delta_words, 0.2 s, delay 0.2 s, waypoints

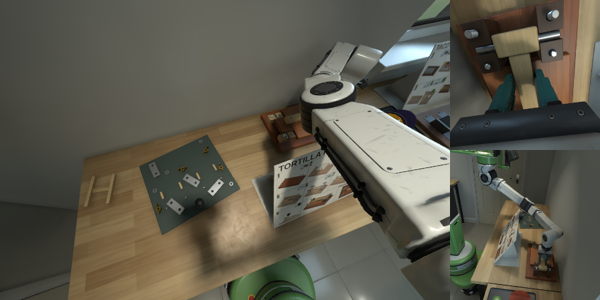R 438 524 471, -1 100 0, 29 0 -96, 37. Base. Head -17 63. Camera 619, 0 89 45, 100 0 0

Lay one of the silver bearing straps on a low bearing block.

R left 27 up 48 near 9 tipright 1 open 3 B500501500 E500500
